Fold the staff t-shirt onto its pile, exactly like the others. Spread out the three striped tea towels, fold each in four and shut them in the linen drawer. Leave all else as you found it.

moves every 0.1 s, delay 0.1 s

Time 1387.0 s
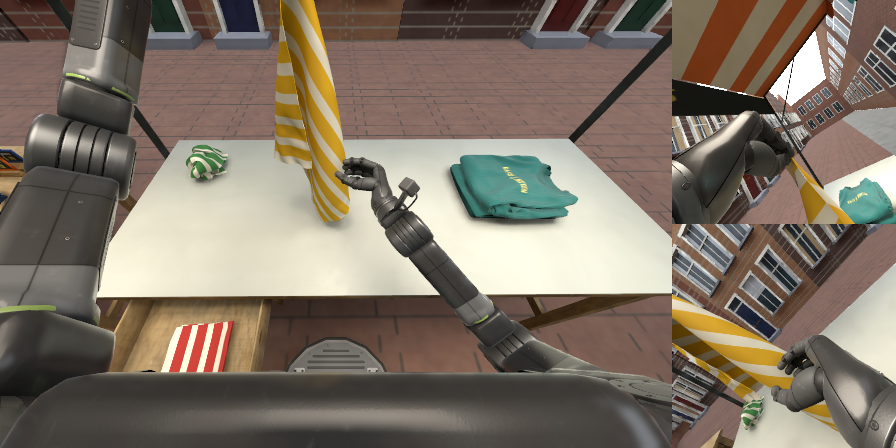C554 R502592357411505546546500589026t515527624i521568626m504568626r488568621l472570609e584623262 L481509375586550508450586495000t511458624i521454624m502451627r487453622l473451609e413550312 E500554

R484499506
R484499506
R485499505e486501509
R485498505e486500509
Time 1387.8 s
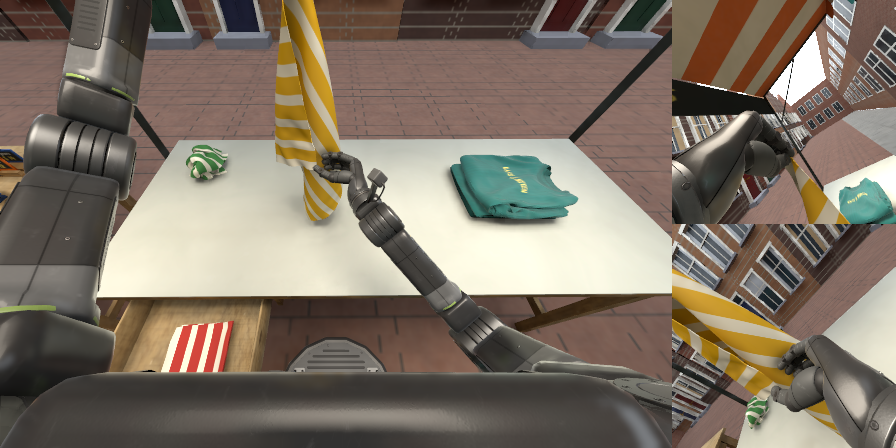C554 R489592362411505546546500589027t515526624i521568626m504568626r488568621l472570609e571624269 L481509375586550508450586495000t511458624i521454624m502451627r487453622l473451609e413550312 E500554

Re495501502
R499499499
hold
hold
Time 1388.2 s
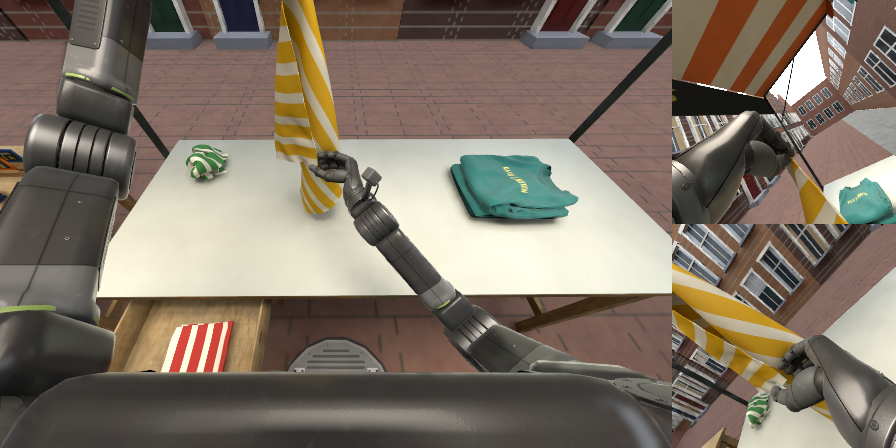C554 R487592362411505546546500589027t515526624i521568626m504568626r488568621l472570609e569624269 L481509375586550508450586495000t511458624i521454624m502451627r487453622l473451609e413550312 E500554

hold
hold
hold
hold
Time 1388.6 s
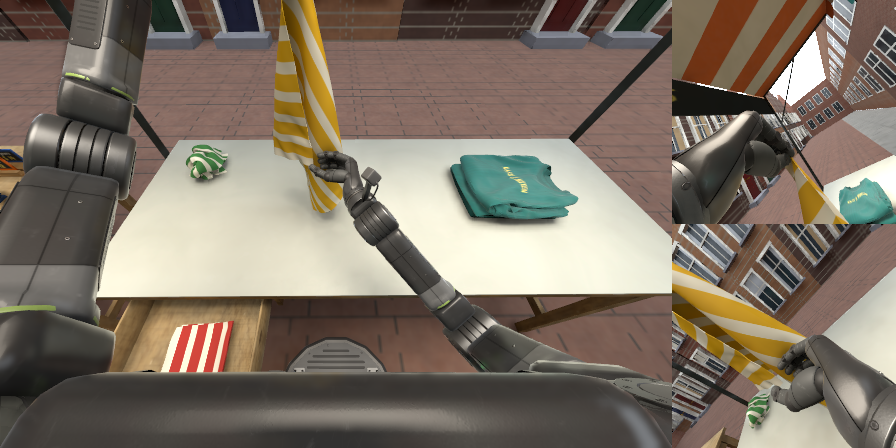C554 R487592362411505546546500589027t515526624i521568626m504568626r488568621l472570609e569624269 L481509375586550508450586495000t511458624i521454624m502451627r487453622l473451609e413550312 E500554

hold
hold
hold
hold
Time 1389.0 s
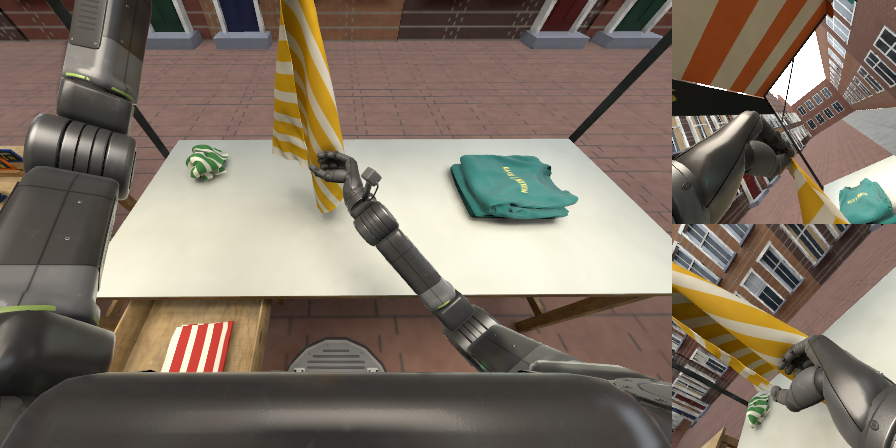C554 R487592362411505546546500589027t515526624i521568626m504568626r488568621l472570609e569624269 L481509375586550508450586495000t511458624i521454624m502451627r487453622l473451609e413550312 E500554

hold
hold
hold
hold
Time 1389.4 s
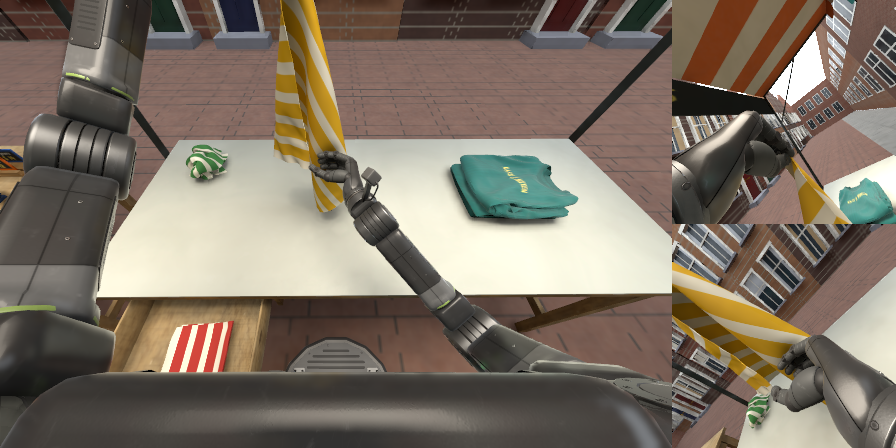C554 R487592362411505546546500589027t515526624i521568626m504568626r488568621l472570609e569624269 L481509375586550508450586495000t511458624i521454624m502451627r487453622l473451609e413550312 E500554

hold
hold
hold
hold
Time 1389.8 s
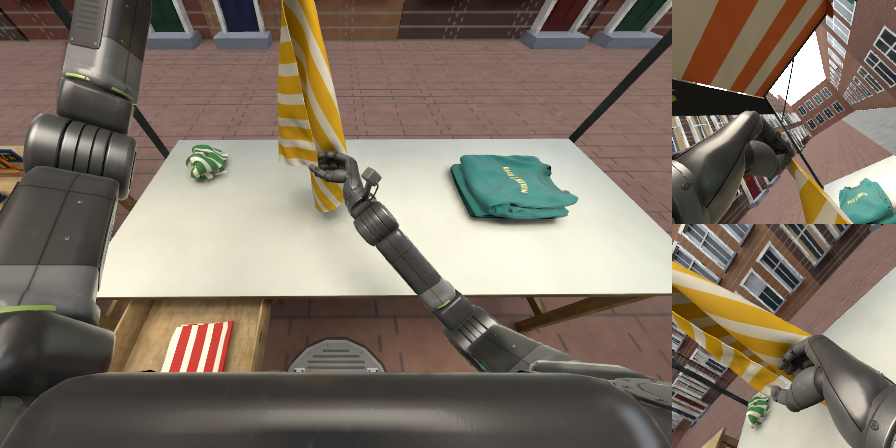C554 R487592362411505546546500589027t515526624i521568626m504568626r488568621l472570609e569624269 L481509375586550508450586495000t511458624i521454624m502451627r487453622l473451609e413550312 E500554

hold
hold
hold
hold
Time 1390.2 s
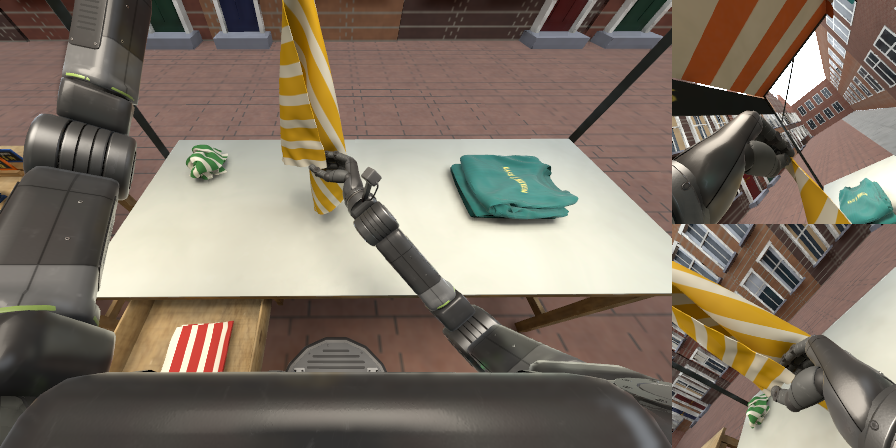C554 R487592362411505546546500589027t515526624i521568626m504568626r488568621l472570609e569624269 L481509375586550508450586495000t511458624i521454624m502451627r487453622l473451609e413550312 E500554

hold
hold
hold
hold
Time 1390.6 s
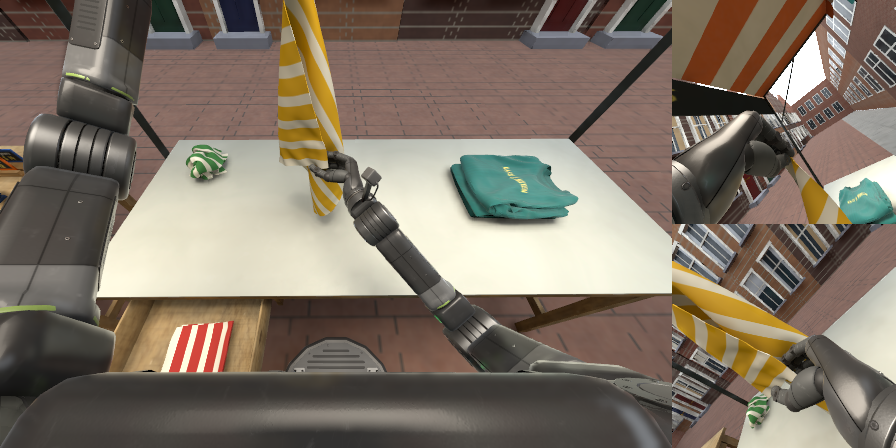C554 R487592362411505546546500589027t515526624i521568626m504568626r488568621l472570609e569624269 L481509375586550508450586495000t511458624i521454624m502451627r487453622l473451609e413550312 E500554

hold
hold
hold
hold
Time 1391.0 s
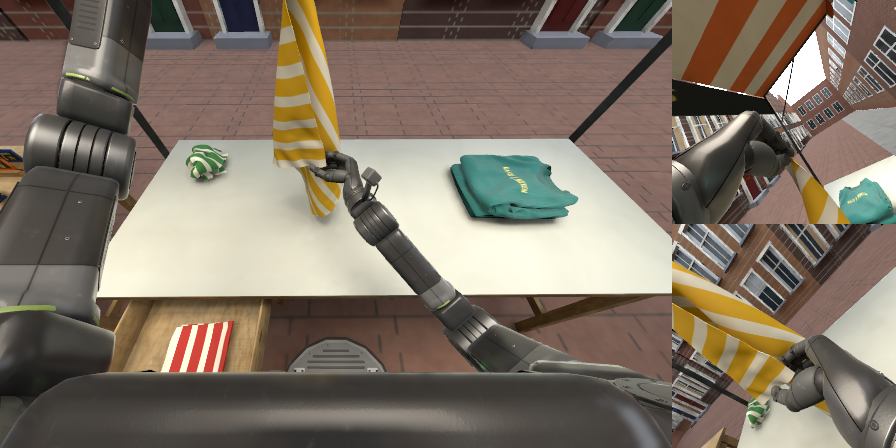C554 R487592362411505546546500589027t515526624i521568626m504568626r488568621l472570609e569624269 L481509375586550508450586495000t511458624i521454624m502451627r487453622l473451609e413550312 E500554

hold
hold
hold
hold
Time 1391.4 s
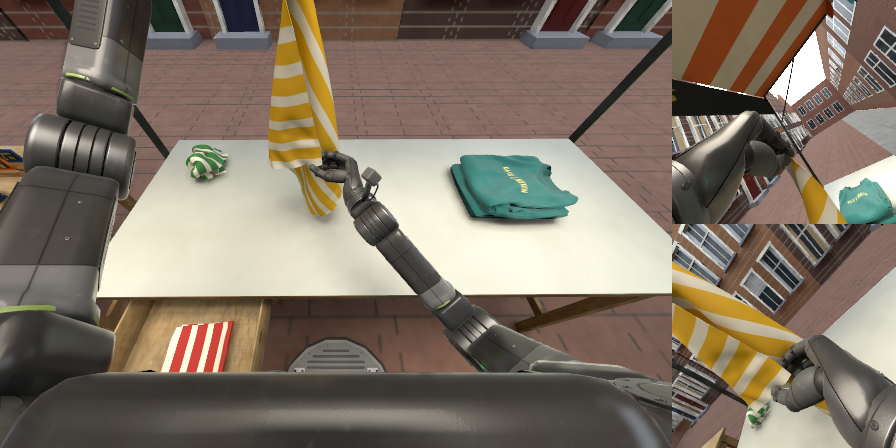C554 R487592362411505546546500589027t515526624i521568626m504568626r488568621l472570609e569624269 L481509375586550508450586495000t511458624i521454624m502451627r487453622l473451609e413550312 E500554

hold
hold
hold
hold
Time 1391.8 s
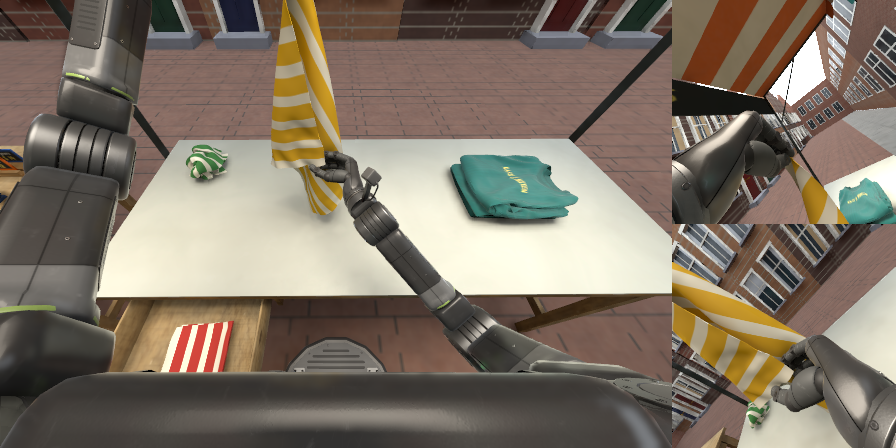C554 R487592362411505546546500589027t515526624i521568626m504568626r488568621l472570609e569624269 L481509375586550508450586495000t511458624i521454624m502451627r487453622l473451609e413550312 E500554

hold
hold
hold
hold
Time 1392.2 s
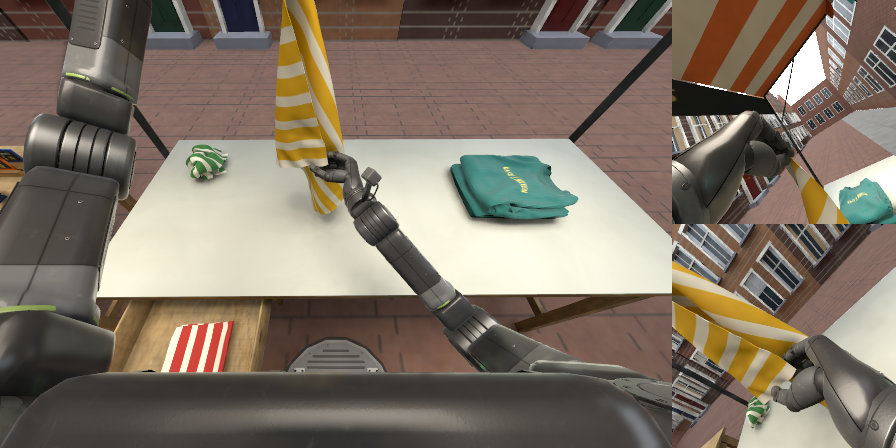C554 R487592362411505546546500589027t515526624i521568626m504568626r488568621l472570609e569624269 L481509375586550508450586495000t511458624i521454624m502451627r487453622l473451609e413550312 E500554

hold
R501499498500502500500t500501500i500499500m500499500r500496500l500496500
R500499498500504500500t500506499i500496499m500498499r500493500l500493500
R499499498500506500500t500502500i500498500m500498500r500499500l500498500e487504494
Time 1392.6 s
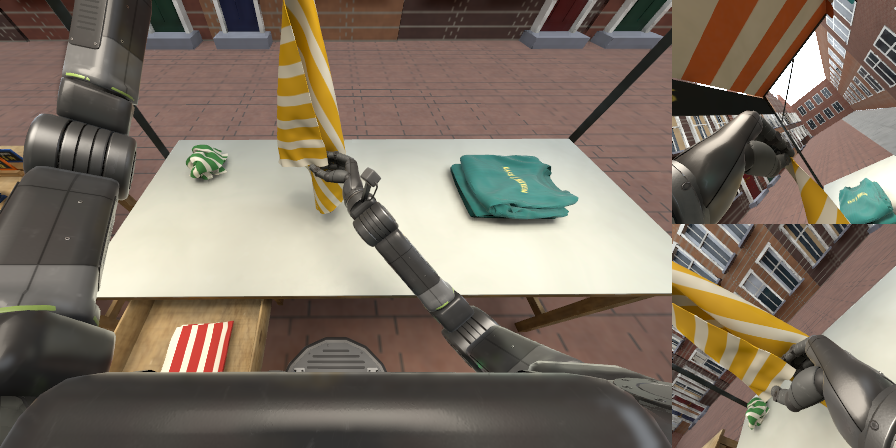C554 R487592362412505547547500588026t515527624i521567626m504567626r488566621l472568609e569625269 L481509375586550508450586495000t511458624i521454624m502451627r487453622l473451609e413550312 E500554

R499499498500508500500t500504499i500497499m500498499r500496500l500496500e486504495
R499499498500508500500t500498500i500500501m500499500r500502500l500503500
R499499498500508500500r500502500e486504495
R500499498500508500500i500501500e488502497
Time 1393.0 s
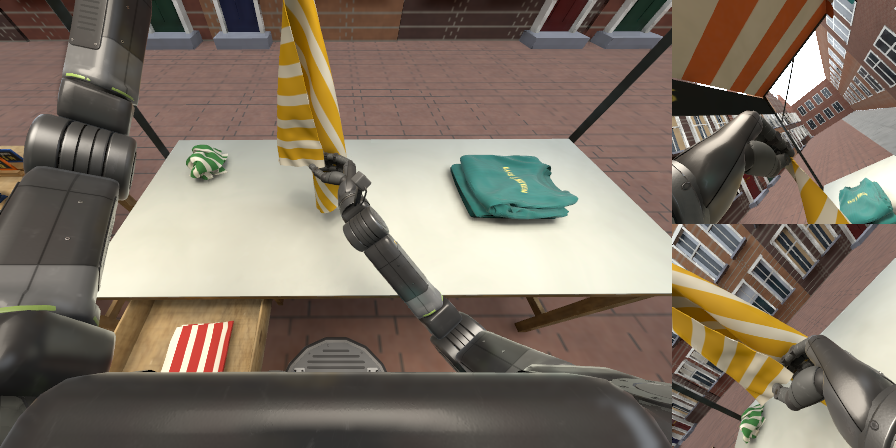C554 R487592362418506557558500582022t515529624i521565626m504565625r487565621l472567609e561627266 L481509375586550508450586495000t511458624i521454624m502451627r487453622l473451609e413550312 E500554

R500499497500508500500e488502497
R500499498500508500500e488502497
R499499498500508501500e488501499
R499500498500508501500
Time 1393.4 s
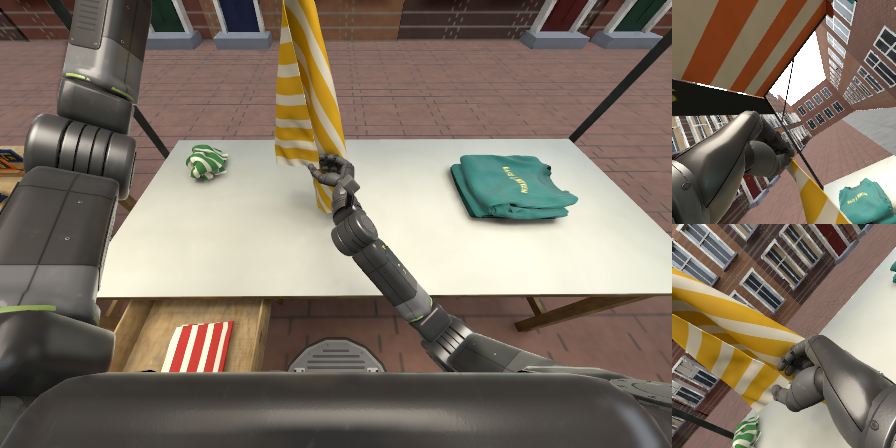C554 R487592362425505566567500575023t515528624i521565625m504565625r487566621l472568609e556627265 L481509375586550508450586495000t511458624i521454624m502451627r487453622l473451609e413550312 E500554

R499499498500508500500e489500500
R499499498500506500500e494498503
R500498498501504500500e498498505
Re499499503
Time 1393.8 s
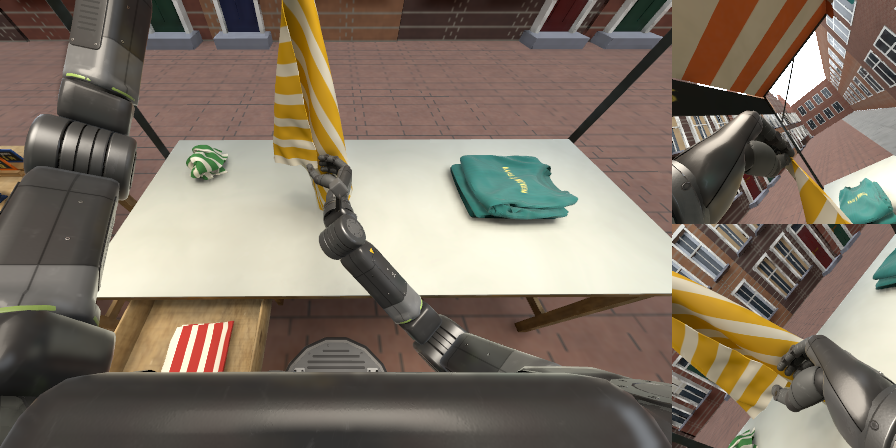C554 R487592362431505572573500569023t515528624i521565625m504565625r487566621l472568609e554627265 L481509375586550508450586495000t511458624i521454624m502451627r487453622l473451609e413550312 E500554

R501499499500501500500
hold
hold
hold
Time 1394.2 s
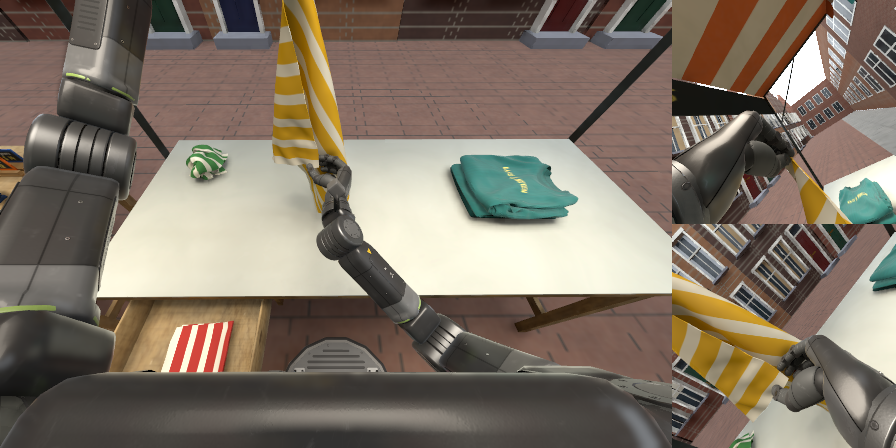C554 R486592362432505573574500568023t515528624i521565625m504565625r487566621l472568609e553627266 L481509375586550508450586495000t511458624i521454624m502451627r487453622l473451609e413550312 E500554

hold
hold
hold
hold
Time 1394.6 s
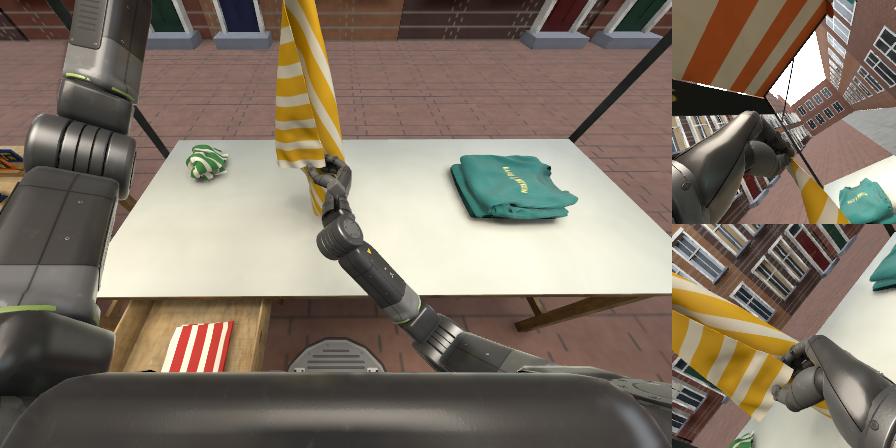C554 R486592362432505573574500568023t515528624i521565625m504565625r487566621l472568609e553627266 L481509375586550508450586495000t511458624i521454624m502451627r487453622l473451609e413550312 E500554

hold
hold
hold
hold
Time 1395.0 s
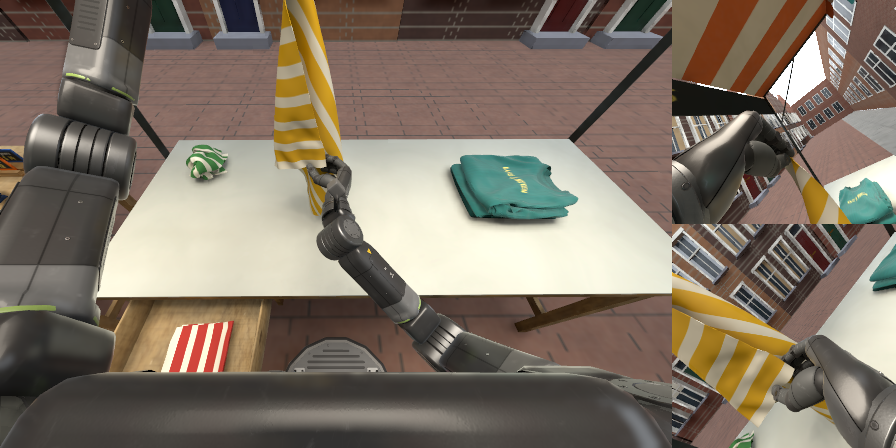C554 R486592362432505573574500568023t515528624i521565625m504565625r487566621l472568609e553627266 L481509375586550508450586495000t511458624i521454624m502451627r487453622l473451609e413550312 E500554

hold
hold
hold
hold
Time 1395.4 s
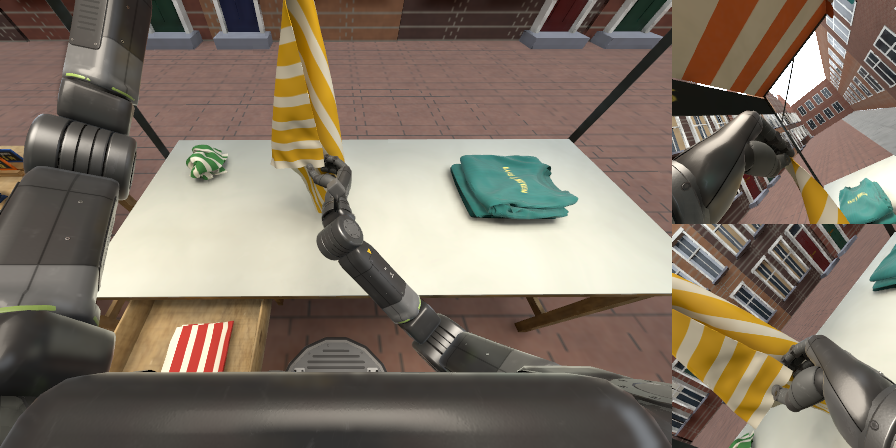C554 R486592362432505573574500568023t515528624i521565625m504565625r487566621l472568609e553627266 L481509375586550508450586495000t511458624i521454624m502451627r487453622l473451609e413550312 E500554

hold
hold
hold
hold
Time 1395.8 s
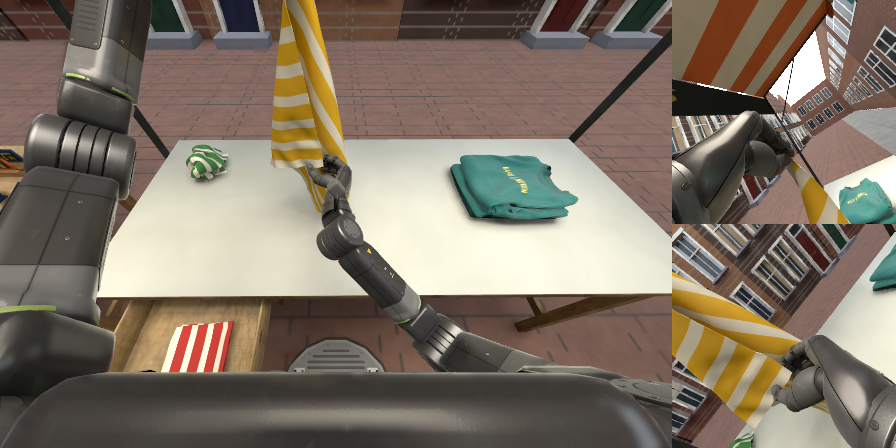C554 R486592362432505573574500568023t515528624i521565625m504565625r487566621l472568609e553627266 L481509375586550508450586495000t511458624i521454624m502451627r487453622l473451609e413550312 E500554

hold
hold
hold
hold
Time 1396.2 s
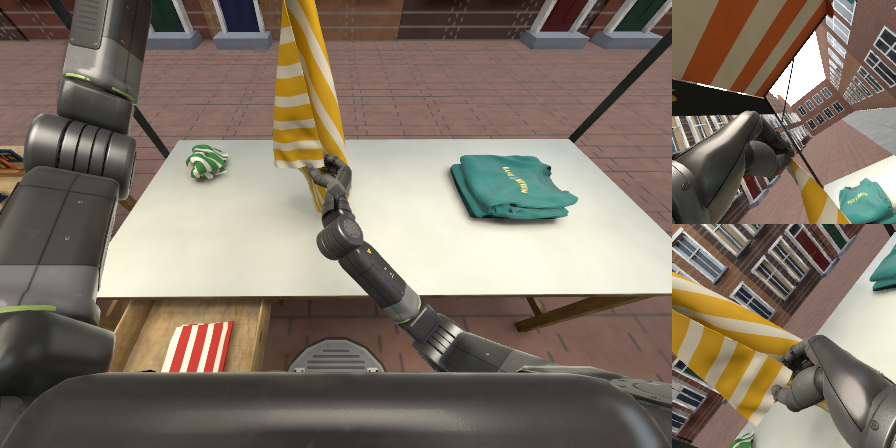C554 R486592362432505573574500568023t515528624i521565625m504565625r487566621l472568609e553627266 L481509375586550508450586495000t511458624i521454624m502451627r487453622l473451609e413550312 E500554

hold
hold
hold
hold
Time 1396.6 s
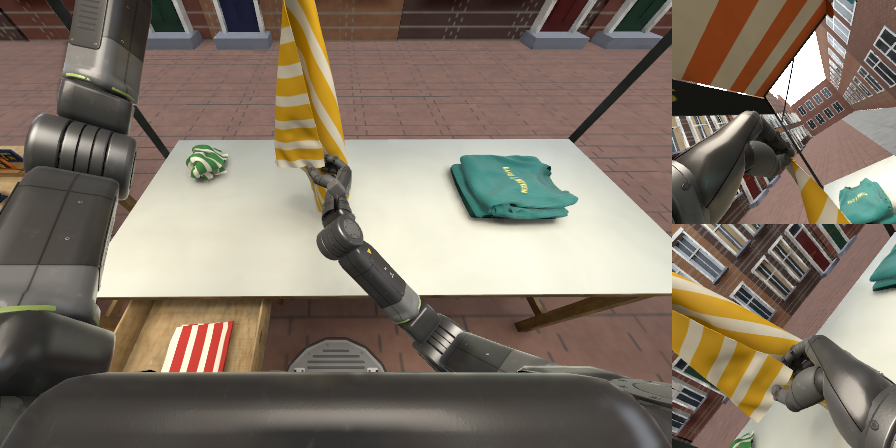C554 R486592362432505573574500568023t515528624i521565625m504565625r487566621l472568609e553627266 L481509375586550508450586495000t511458624i521454624m502451627r487453622l473451609e413550312 E500554

hold
hold
hold
hold
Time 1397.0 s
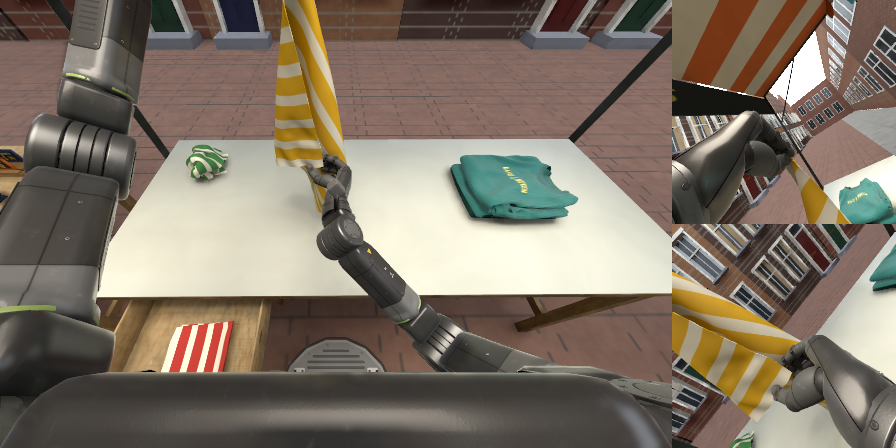C554 R486592362432505573574500568023t515528624i521565625m504565625r487566621l472568609e553627266 L481509375586550508450586495000t511458624i521454624m502451627r487453622l473451609e413550312 E500554

hold
hold
hold
hold
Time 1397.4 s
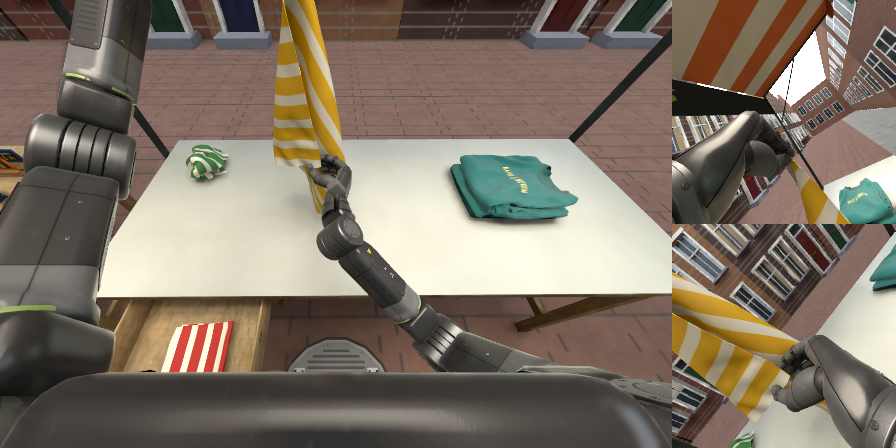C554 R486592362432505573574500568023t515528624i521565625m504565625r487566621l472568609e553627266 L481509375586550508450586495000t511458624i521454624m502451627r487453622l473451609e413550312 E500554

hold
hold
hold
hold
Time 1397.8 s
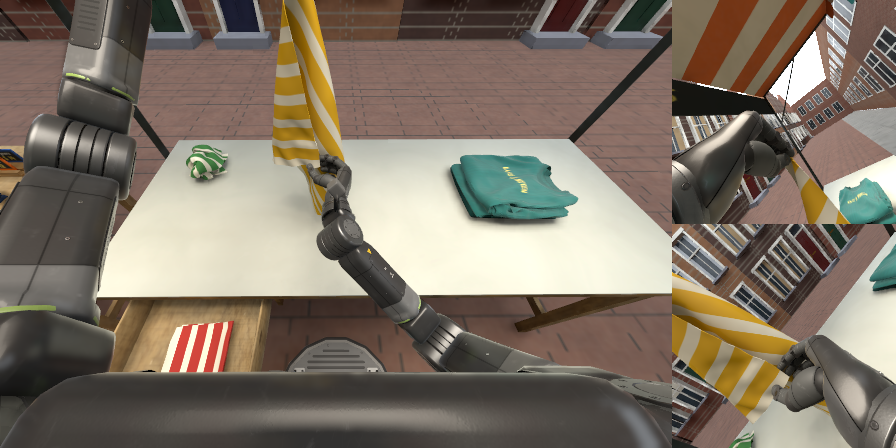C554 R486592362432505573574500568023t515528624i521565625m504565625r487566621l472568609e553627266 L481509375586550508450586495000t511458624i521454624m502451627r487453622l473451609e413550312 E500554

hold
hold
hold
hold
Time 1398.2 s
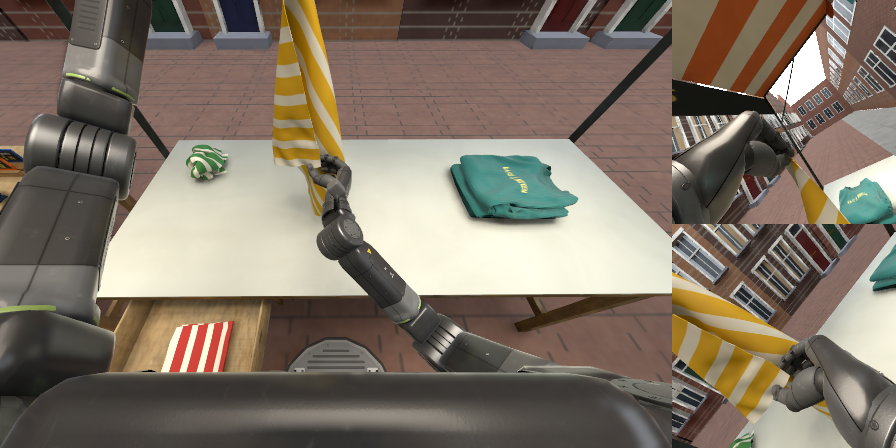C554 R486592362432505573574500568023t515528624i521565625m504565625r487566621l472568609e553627266 L481509375586550508450586495000t511458624i521454624m502451627r487453622l473451609e413550312 E500554

hold
hold
hold
hold
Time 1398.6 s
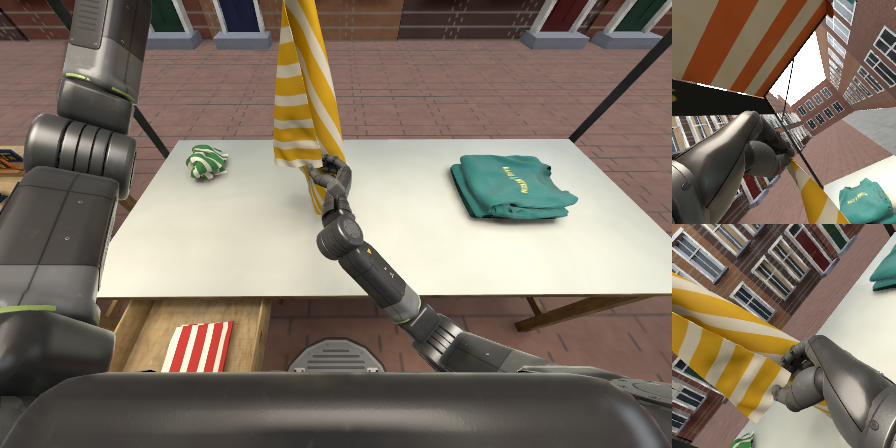C554 R486592362432505573574500568023t515528624i521565625m504565625r487566621l472568609e553627266 L481509375586550508450586495000t511458624i521454624m502451627r487453622l473451609e413550312 E500554

hold
hold
hold
hold
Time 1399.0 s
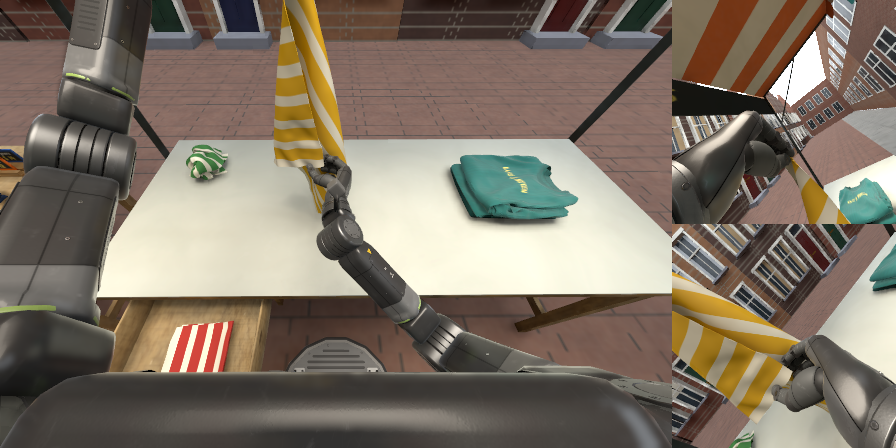C554 R486592362432505573574500568023t515528624i521565625m504565625r487566621l472568609e553627266 L481509375586550508450586495000t511458624i521454624m502451627r487453622l473451609e413550312 E500554

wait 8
Rt500501500i500499500m500498500r500498500l500498500
Rt500504500i500496500m500495500r500495500l500495500
hold
Ri500496500m500495500r500495500l501495500
Rt500503500i500496500m500495500r500495500l501495500
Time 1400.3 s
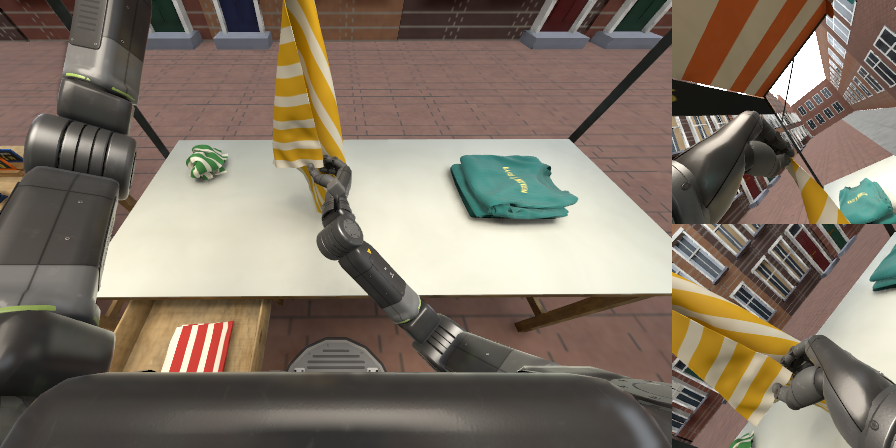C554 R486592362432505573574500568015t515531624i521562625m504561625r487561621l472564609e553627266 L481509375586550508450586495000t511458624i521454624m502451627r487453622l473451609e413550312 E500554

Ri500496500m500495500r500495500l500495500
Rt500503500i500496500m500495500r500495500l500495500
Rt500503500i500496500m500495500r500495500l500495500
Rt500503500i500495500m500495500r500495500l500495500
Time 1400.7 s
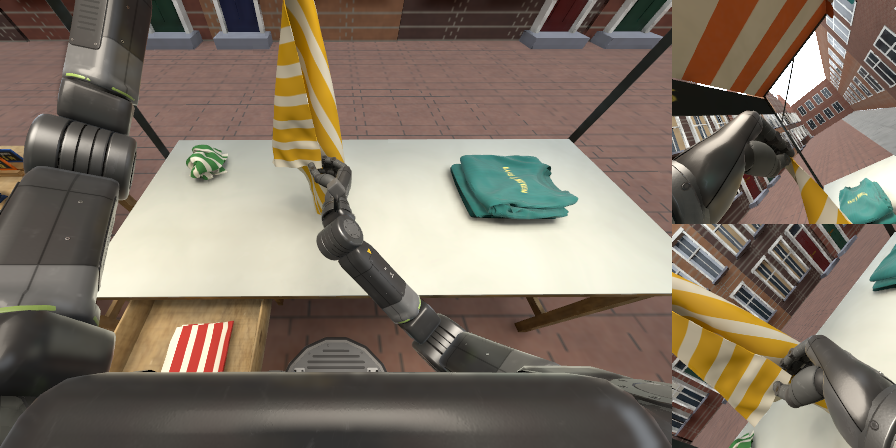C554 R486592362432505573574500568006t515535624i521557625m504554625r487554622l472557609e553627266 L481509375586550508450586495000t511458624i521454624m502451627r487453622l473451609e413550312 E500554

Rt500503501i500495500m500495500r500495500l500495500
Rt499503501i500495500m500495500r500495500l500495500
Rt499504500i500495500m500496500r500496500l500496500
Rt500507500i500494499r500497500
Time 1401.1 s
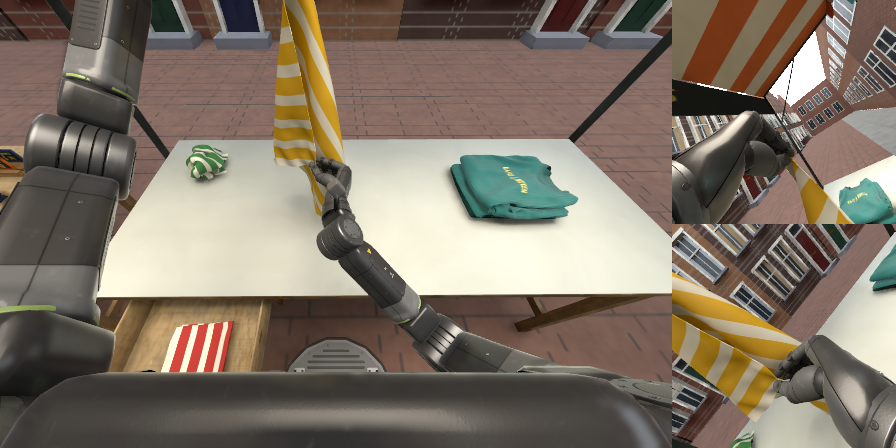C554 R486592362432505573574500568000t515536625i521552626m504549626r487548622l472550609e553627266 L481509375586550508450586495000t511458624i521454624m502451627r487453622l473451609e413550312 E500554

Rt500509499
Rt500509497i499495498m501496498
Rt502521491i498488495m501493496
Rt504532485i497482492m501490494
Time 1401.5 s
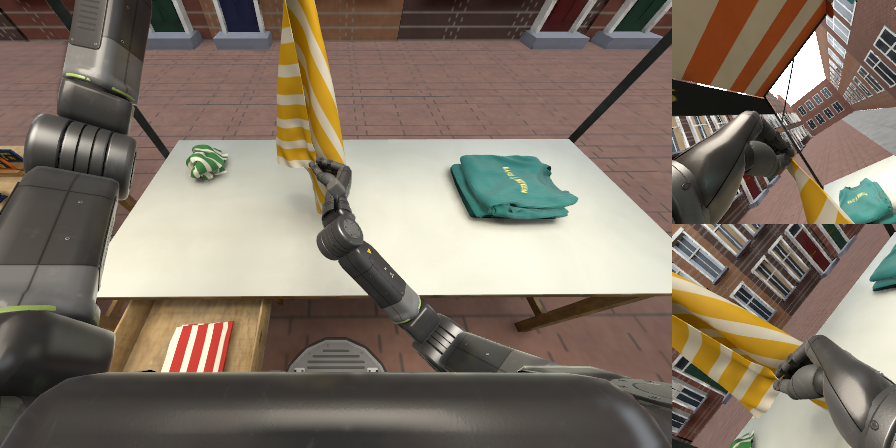C554 R486592362432505573574500568000t514537626i521550626m504549626r487547622l472549609e553627266 L481509375586550508450586495000t511458624i521454624m502451627r487453622l473451609e413550312 E500554

Rt505536483i498480491m501489494
Ri497481491
hold
hold
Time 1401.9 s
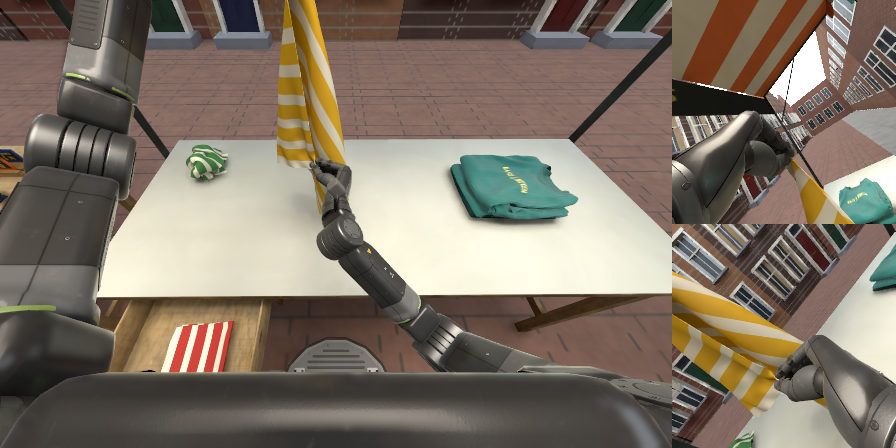C554 R486592362432505573574500568000t514538625i521549625m503548626r487547622l472549609e553627266 L481509375586550508450586495000t511458624i521454624m502451627r487453622l473451609e413550312 E500554

hold
R505497497
R509495495
R514493494
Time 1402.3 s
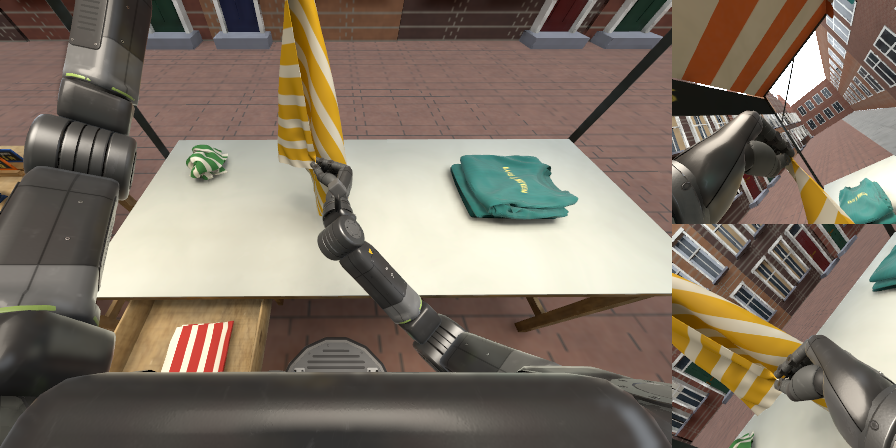C554 R488591362432505573574500568000t514538625i522549625m502548626r487547622l472549609e554627265 L481509375586550508450586495000t511458624i521454624m502451627r487453622l473451609e413550312 E500554

R516491493
R518490492e515500499
R518491492e517499500
R518491492e521497504
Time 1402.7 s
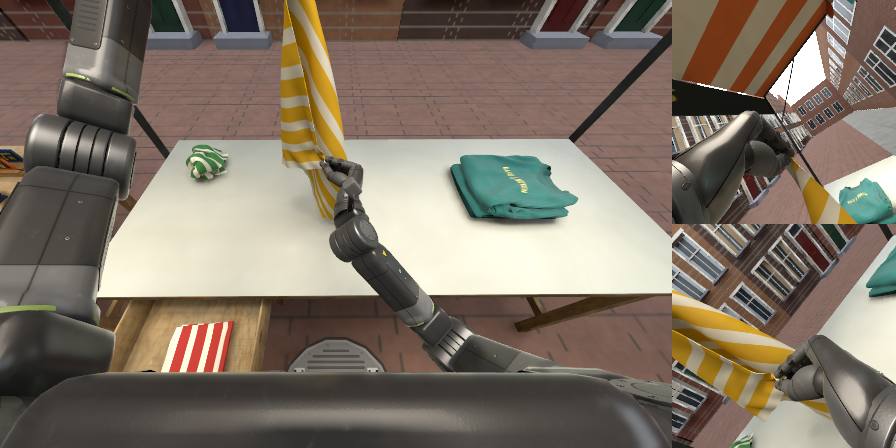C554 R495588359432505573574500568000t513539625i522549625m502548626r487547622l472549609e560627264 L481509375586550508450586495000t511458624i521454624m502451627r487453622l473451609e413550312 E500554

R517491492e524494507
R517491493e522495505
R517490493e516497501
R513492493e508500496
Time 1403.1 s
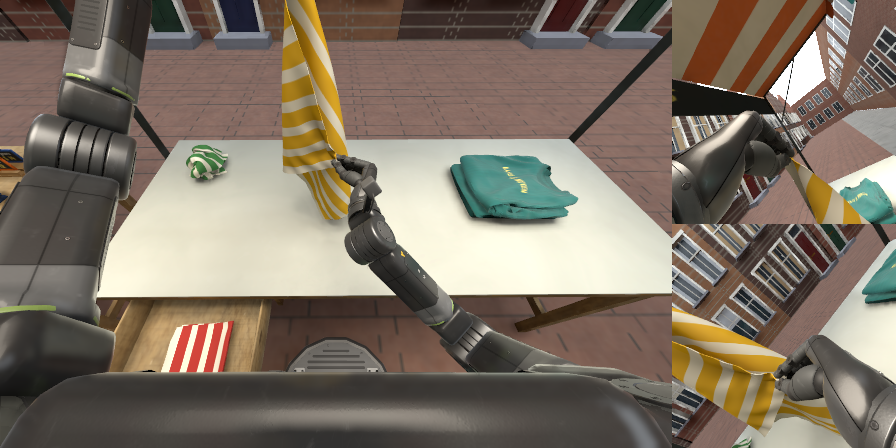C554 R502585356432505573574500568000t513539625i522549625m502548626r487547622l472549609e569626266 L481509375586550508450586495000t511458624i521454624m502451627r487453622l473451609e413550312 E500554

R510494495e503502494
R505496497
R502498498
hold
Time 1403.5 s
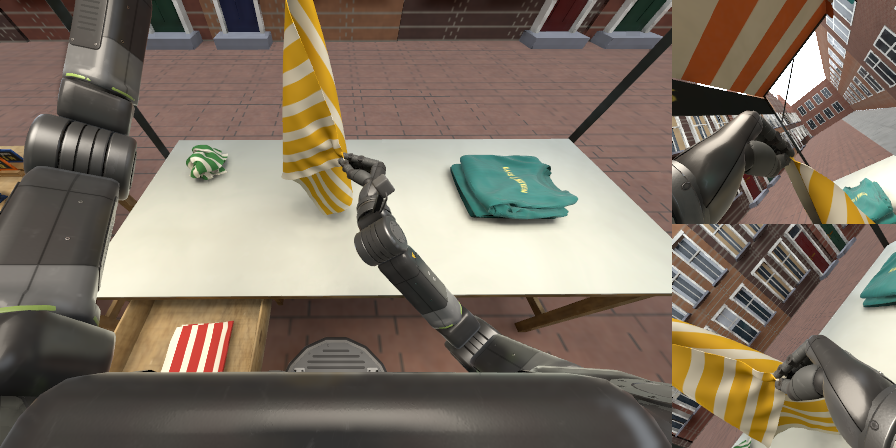C554 R504583355432505573573500568000t513539625i522549625m502548626r487547622l472549609e569626265 L481509375586550508450586495000t511458624i521454624m502451627r487453622l473451609e413550313 E500554

hold
hold
hold
hold
